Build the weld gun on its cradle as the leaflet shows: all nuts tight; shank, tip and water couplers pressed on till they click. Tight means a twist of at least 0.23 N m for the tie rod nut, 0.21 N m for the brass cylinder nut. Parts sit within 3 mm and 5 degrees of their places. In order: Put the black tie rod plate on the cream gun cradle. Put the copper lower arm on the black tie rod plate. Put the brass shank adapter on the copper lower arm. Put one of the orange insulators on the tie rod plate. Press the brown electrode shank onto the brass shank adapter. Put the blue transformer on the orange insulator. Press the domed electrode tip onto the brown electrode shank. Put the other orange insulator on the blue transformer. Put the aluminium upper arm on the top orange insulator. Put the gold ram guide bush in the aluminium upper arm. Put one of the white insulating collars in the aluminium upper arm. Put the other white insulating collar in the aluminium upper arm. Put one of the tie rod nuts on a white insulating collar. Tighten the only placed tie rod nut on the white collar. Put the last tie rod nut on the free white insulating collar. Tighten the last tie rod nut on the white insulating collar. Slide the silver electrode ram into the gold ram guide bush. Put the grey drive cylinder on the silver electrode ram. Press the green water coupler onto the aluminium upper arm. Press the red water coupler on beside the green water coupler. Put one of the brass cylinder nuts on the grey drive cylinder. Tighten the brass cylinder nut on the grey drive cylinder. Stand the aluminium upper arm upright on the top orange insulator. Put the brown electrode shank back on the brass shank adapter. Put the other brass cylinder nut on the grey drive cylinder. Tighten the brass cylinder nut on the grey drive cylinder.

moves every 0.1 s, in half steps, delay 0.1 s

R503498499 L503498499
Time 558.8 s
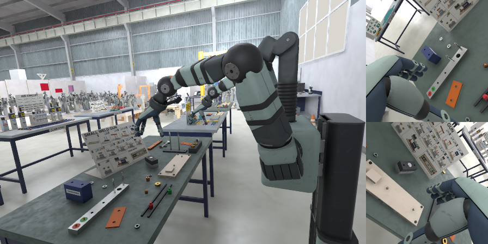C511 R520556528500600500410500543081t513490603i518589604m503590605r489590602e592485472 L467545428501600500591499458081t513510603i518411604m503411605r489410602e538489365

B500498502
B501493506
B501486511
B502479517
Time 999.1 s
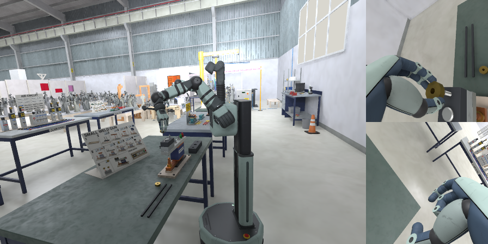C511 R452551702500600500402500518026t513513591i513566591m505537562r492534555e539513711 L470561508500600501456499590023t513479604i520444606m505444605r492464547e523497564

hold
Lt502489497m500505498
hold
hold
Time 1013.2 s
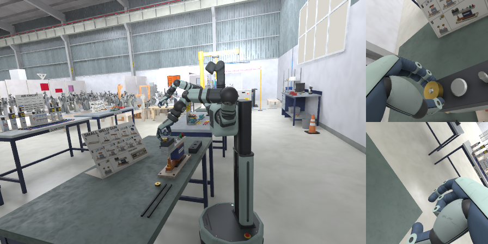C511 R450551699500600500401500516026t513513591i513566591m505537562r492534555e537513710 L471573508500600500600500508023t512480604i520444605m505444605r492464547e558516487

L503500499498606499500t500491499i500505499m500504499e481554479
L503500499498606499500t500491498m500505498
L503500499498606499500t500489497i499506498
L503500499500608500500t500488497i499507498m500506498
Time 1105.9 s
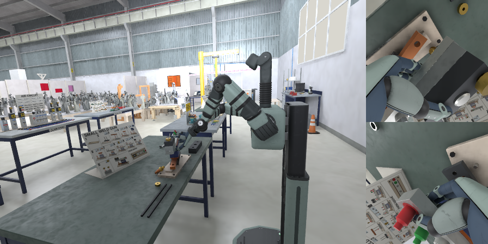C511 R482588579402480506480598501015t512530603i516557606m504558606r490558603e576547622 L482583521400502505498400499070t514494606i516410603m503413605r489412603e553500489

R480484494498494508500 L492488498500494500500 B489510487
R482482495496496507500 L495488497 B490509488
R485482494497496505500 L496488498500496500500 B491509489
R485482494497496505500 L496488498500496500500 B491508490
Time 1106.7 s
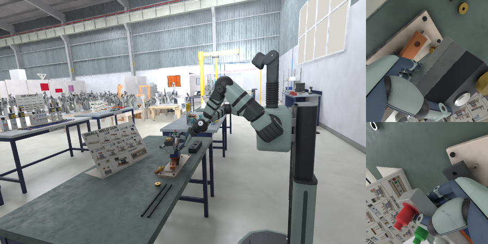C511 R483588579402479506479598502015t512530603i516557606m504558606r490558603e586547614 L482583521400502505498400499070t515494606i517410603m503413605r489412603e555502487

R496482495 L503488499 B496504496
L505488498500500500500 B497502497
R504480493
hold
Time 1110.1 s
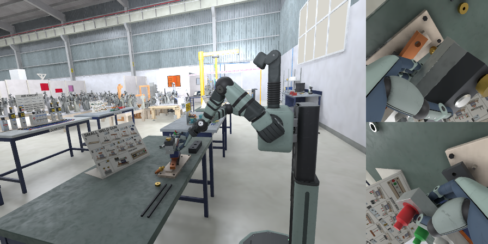C511 R483588579402481506481598502015t512530603i516557606m504558606r490558603e588547612 L482583522400501505499400499070t514495606i517411604m503414605r489413603e555503487

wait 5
R505486496499502506500
R507486495 L505492496500502500500i499527504
R510484494497504505500 L503492495500504500500
R511484492498506504500 L503492495500506500500
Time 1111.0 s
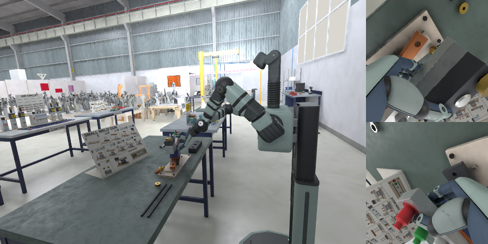C511 R483588579402480507480598502015t512530603i516557606m504558606r490558603e588547612 L482583521400501505499400499070t514495606i517411604m503414605r489413603e555503487

R513486493500506504500 L502492492500508500500i500527504
R514486491499508506500 L502492492502508501500t502461492
R515488492497508505500 L501492494502508501500
R515486492497508505500 L499492493500508500500
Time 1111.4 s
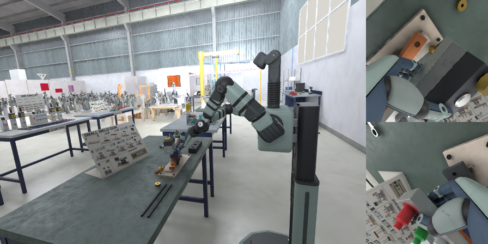C511 R485588579403479511480598503015t512530603i516557606m504558606r490558603e587548611 L481583521401501510499400499070t515495606i516411604m503414605r489413603e554502484

R514488489497508505500 L499490493499510502500
R514488489500510504500 L499490493499510502500
R514488489500510504500 L499492493500508500500t501461492
R514488489497508505500 L500492491500508500500
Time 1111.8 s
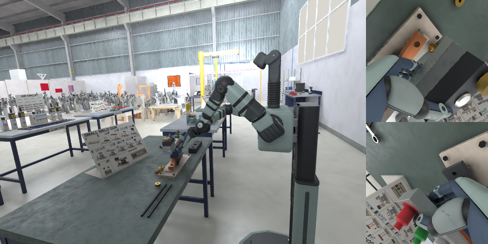C511 R488588578404479518480598504015t512530603i516557606m504558606r490558603e586548610 L480583521401501517499400500070t515495606i516411604m503414605r489413603e553502480

R514492489497508505500 L499490493501508503500r501504501
R515490488498508504500 L499490493501508503500e497500492
R515490488500508504500 L499490493499510502500e502496496
R514490487499508506500 L499490493499510502500e504496500
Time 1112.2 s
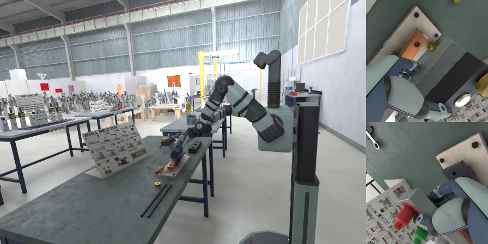C511 R490588577405479524480598505015t512530603i516557606m504558606r490558603e584550608 L479583520403500522500400499070t514495606i516411604m502413605r489413603e553502477

R513490489500508504500 L499490493499508502500e509496509
R511490488500506504500 L499490493499506502500e513494518
R510490489 L499490493t501461492e512494520
R509492491498504504500 L501490494499504502500e508496515
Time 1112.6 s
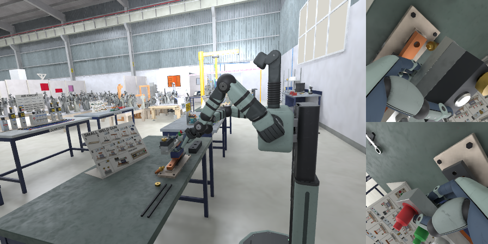C511 R492588576407478529479598507015t512530603i516557606m504558606r490558603e583552606 L479583520404500528500400500070t515495606i516411604m502414605r489413603e555500479

Le504500509
hold
hold
Lt501461492
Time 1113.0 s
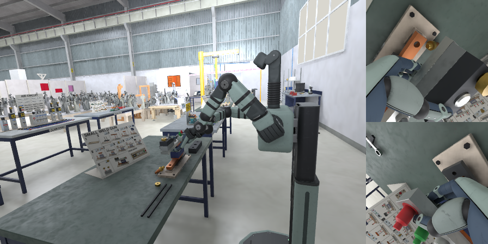C511 R493588576407479530480598506015t512530603i516557606m504558606r490558603e582553605 L478583520404500530500400500070t514495606i516411604m502414605r489413603e557499480

hold
hold
hold
hold
hold
hold
Li501527504
hold
Lr500504501
hold
Lt500461492
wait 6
Li502526504
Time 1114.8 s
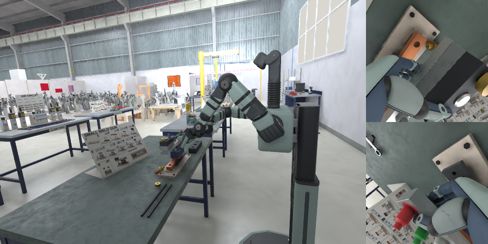C511 R493588576407479530480598506015t512530603i516557606m504558606r490558603e582553605 L478583520404500530500400500070t514495606i516411604m502414605r489413603e557499480

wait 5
Lr500504500
hold
hold
Lr501505501
hold
hold
Lr500505501
hold
hold
hold
hold
L501490494
R505492491499500506500 Le501500512
R505492491497502505500 L501490494497502501500m502521499
R505494491 L501490494
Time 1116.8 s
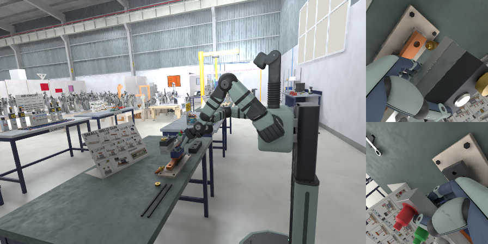C511 R493588575407478531479598506015t512530603i516557606m505558606r490558603e582553605 L478583520404500529500400500070t514494606i516411604m502413605r489413602e557499481

L499490493e503502513
L499490493496502503500
R505492491
R505494491
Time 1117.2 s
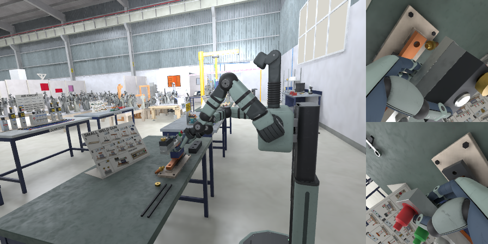C511 R493589575408479532479598506015t512530603i516557606m505558606r490558603e582553604 L478583520405500531500400501070t514494606i516411604m503413605r489413602e558498483

R504486493499502506500 Lt501463492i500530505m501522499r501507501
L505480494i500530505
R506480492
hold
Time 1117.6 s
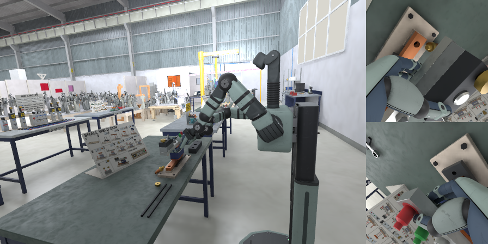C511 R493590575408479532480598505015t512530603i516557606m505558606r490559603e581554604 L478584520405501531499400502070t514492606i516408603m503411605r489411602e558498483

hold
hold
hold
hold
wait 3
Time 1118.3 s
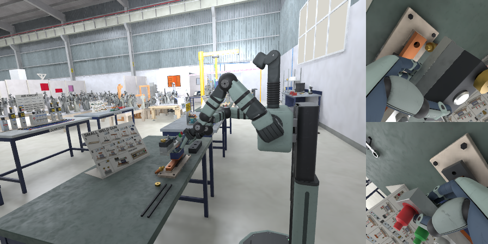C511 R493590575408479532480598505015t512530603i516557606m505558606r490559603e581554604 L478584520405501531499400502070t514492606i516408603m502411605r489411602e559498483

hold
hold
hold
hold
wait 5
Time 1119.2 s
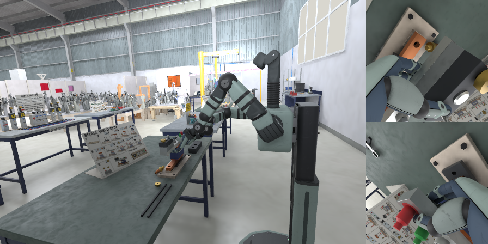C511 R493590575408479532480598505015t512530603i516557606m505558606r490559603e581554604 L478584520405501531499400502070t515492606i516408603m502411605r489411602e559498483

hold
hold
hold
hold
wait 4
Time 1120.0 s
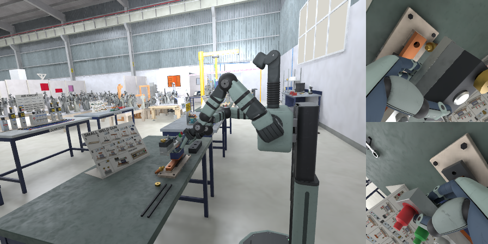C511 R493590575408479532480598505015t512530603i516557606m505558606r490559603e581554604 L478584520405501531499400502070t515492606i516408603m502411605r489411602e559498483

hold
hold
hold
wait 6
L502482496e501502512
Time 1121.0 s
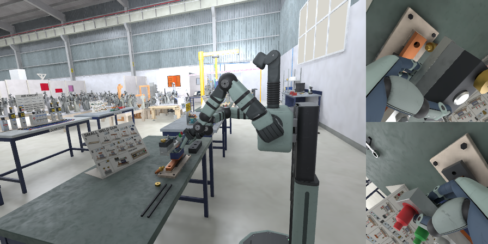C511 R493590575408479532480598505015t512530603i516557606m505558606r490559603e581554604 L478584520405501531499400502070t514492606i516408603m502411605r489411602e559498483

R505482494 L502484496e504502518
R505486494 L502488496e503504520
R505488494 L502490496t501464492e502506519
R505490496 L502492496e500506518
